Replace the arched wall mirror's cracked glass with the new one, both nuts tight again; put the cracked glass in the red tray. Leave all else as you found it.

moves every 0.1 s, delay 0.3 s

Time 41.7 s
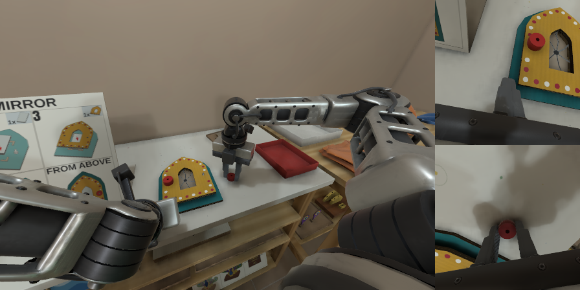C532 R512584332500600500591500458027e583526321 L463582300478574564595500533000e426492245 E463532

R500497500
R500490500
R500484500
R499480500
R496478499500508500500
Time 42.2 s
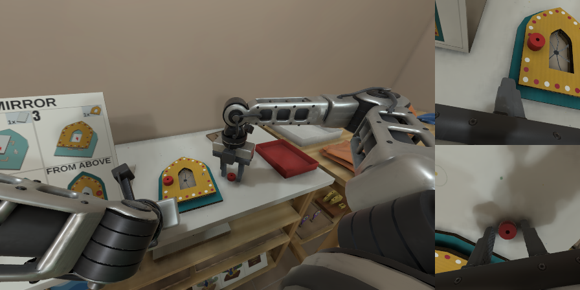C532 R512584332500600500591500458043e583526321 L463582300478574564595500533000e426492245 E463532

R489477498500522500500
R483482497500535500500e485485506
R479491496500544500500e482486507
R478497495500549500500e480488507
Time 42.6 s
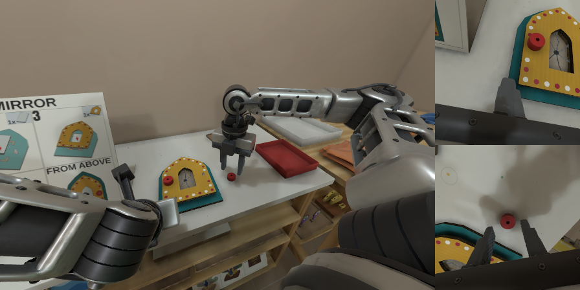C532 R512576332500600500588500453043e583524321 L463582300478574564595500533000e426492245 E463532

R477500495500551500500e479489507
R477500495500551500500e478488506
R477501495500550501500e478489505
R477500495500550501500e478490504
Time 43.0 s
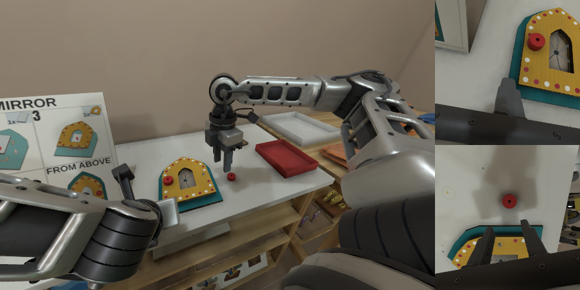C532 R503571330500600500544500410043e575518324 L463582300478574564595500533000e426492245 E463532

R477500495500551500500e477490504
R476500495500551500500e476490503
R477500495500550500500e477489501
R477500495500550501500e477489500
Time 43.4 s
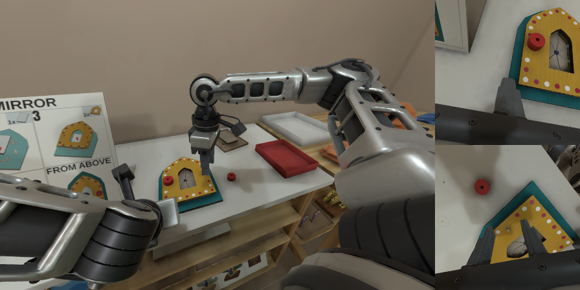C532 R493571327500600500469500405043e565513326 L463582300478574564595500533000e426492245 E463532

R477500495500551501500e477489499
R477500495500551500500
R477501495500550500500
R477500495500550500500
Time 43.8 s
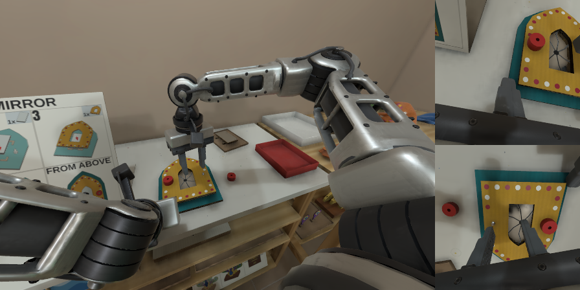C532 R483571325500600500412500453043e554509327 L463582300478574564595500533000e426492245 E463532

R477500495500550500500
R480500496500544500500
R484500497500535500500e483491494
R489500498500523501500
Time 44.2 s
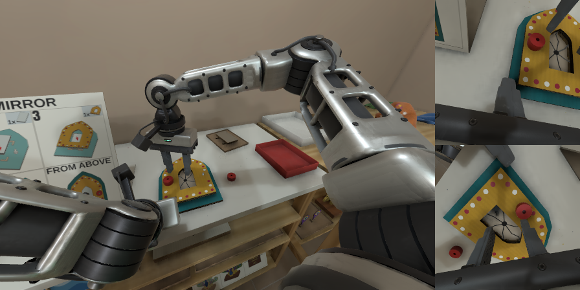C532 R472571323500600500404500528043e543504326 L463582300478574564595500533000e426492245 E463532

R495500499500510500500
R499500500500503500500
hold
hold
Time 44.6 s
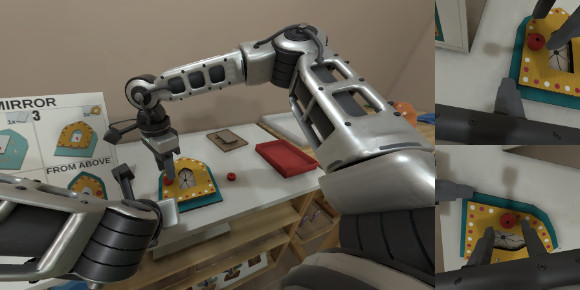C532 R465571321500600500432500573043e536501324 L463582300478574564595500533000e426492245 E463532

R501504500500506500500
R501507500500513500500
R500511501500515500500
R500514501500514500500
